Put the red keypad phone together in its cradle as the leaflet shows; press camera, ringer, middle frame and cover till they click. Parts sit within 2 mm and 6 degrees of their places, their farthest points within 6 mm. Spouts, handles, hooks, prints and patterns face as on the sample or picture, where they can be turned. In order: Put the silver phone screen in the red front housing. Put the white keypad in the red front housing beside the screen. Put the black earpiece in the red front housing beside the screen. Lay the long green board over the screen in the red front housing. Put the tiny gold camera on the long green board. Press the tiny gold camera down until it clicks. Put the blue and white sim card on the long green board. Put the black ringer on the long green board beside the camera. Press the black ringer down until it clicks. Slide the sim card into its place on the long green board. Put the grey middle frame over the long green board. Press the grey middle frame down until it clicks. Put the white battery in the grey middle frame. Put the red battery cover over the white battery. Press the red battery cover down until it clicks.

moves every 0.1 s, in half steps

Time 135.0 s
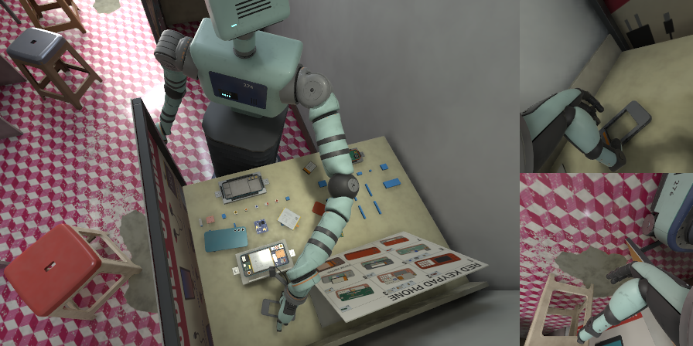C565 R369822415428527436547587484081t513490603i518589604m503590605e420722453 L530728238492600502517500599034t512492592i512429593m505463562e574678324

L502522501
L501522503
L501514503
L501506503t500498498i500502498
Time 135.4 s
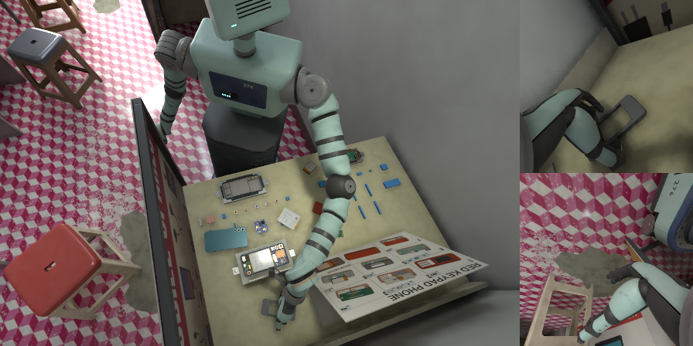C565 R369822415428527436547587484081t513490603i518589604m503590605e420722453 L530733238492600502517500599034t512492592i512429593m505463562e573680325

L501504503t500497500i500503500
L499502502t500498499i500502499
Lt500498500i500502500
Lt501496499i501503499m500500497
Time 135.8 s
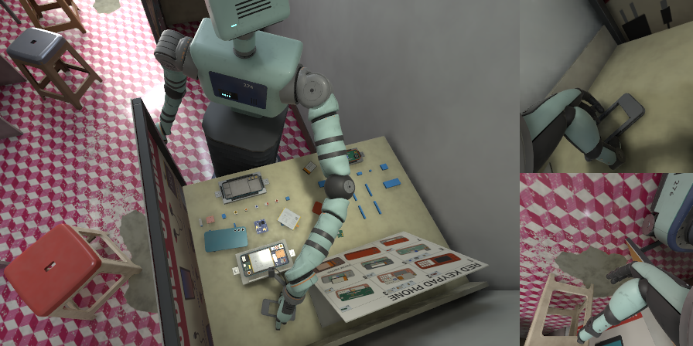C565 R369822415428527436547587484081t513490603i518589604m503590605e420722453 L530734238492600502517500599030t512490592i513431592m505463562e572681325

L502496501t500500499i500502500m500500501
Lt501497499i501505500m500500501
Lt501495499i501505500
Lt500496500i500503500
Lt500498500i500503499m500500499
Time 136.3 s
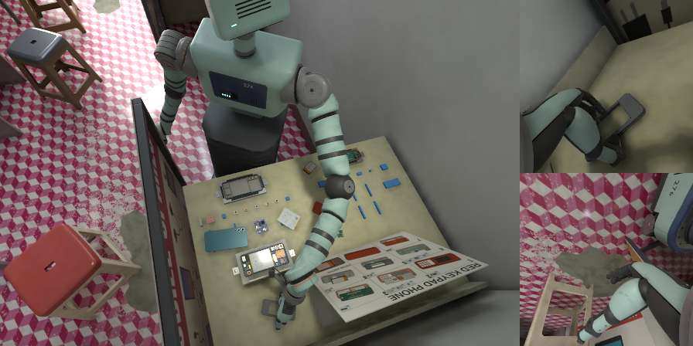C565 R369822415428527436547587484081t513490603i518589604m503590605e420722453 L530734238492600502517500599026t513488591i513434592m505463562e572681325

Lt499496499i500505498m500500497
Lt500496499
Lm500500497
Lm500500497
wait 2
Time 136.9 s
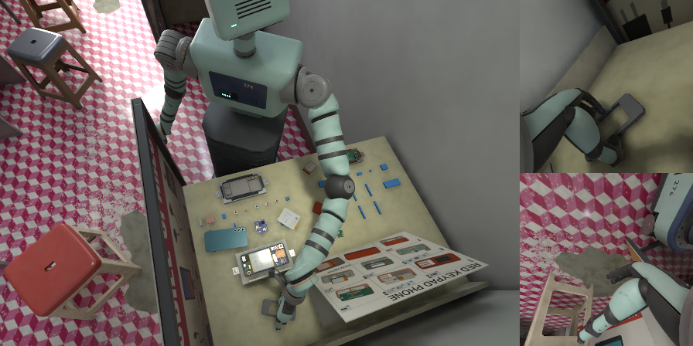C565 R369822415428527436547587484081t513490603i518589604m503590605e420722453 L530734238492600502517500599027t513488591i513434592m505463558e572681325

L501490503m500500497
L501480503
L501460503
L501442503
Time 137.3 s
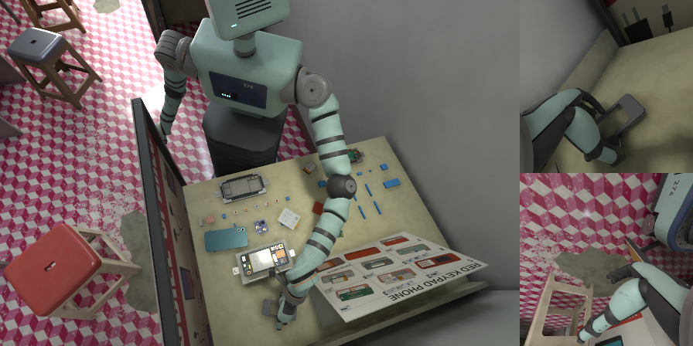C565 R369822415428527436547587484081t513490603i518589604m503590605e420722454 L530731238492600502517500599027t513488591i513434592m505463555e574679325

L500418504
L500402509
L502396519
L503400535500502500500
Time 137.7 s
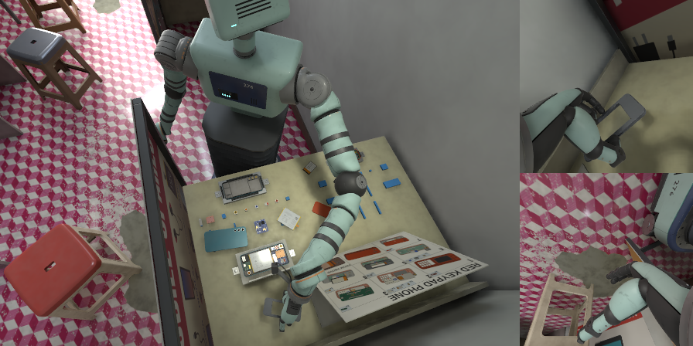C565 R369822415428527436547587484081t513490603i518589604m503590605e420722453 L530710240492600501517500599027t513488591i513434592m505463555e579672324

L504412555
L507428577501504503500
L508452593501506503500
L507474604502506501500
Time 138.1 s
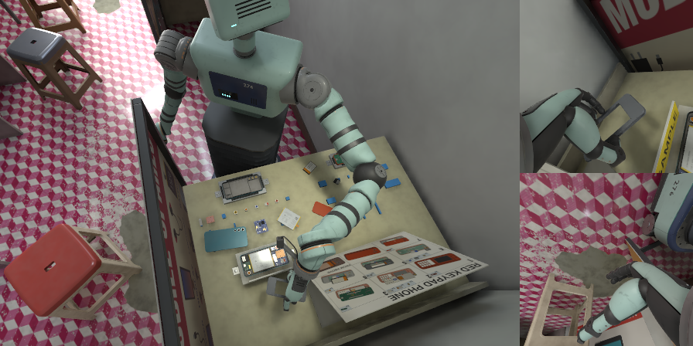C565 R369822415428527436547587484081t513490603i518589604m503590605e420722453 L531695255491600500520501598027t513488591i513434592m505463555e592666329

L508492606504504502500
L510502607504504502500
L517506606
L527508604
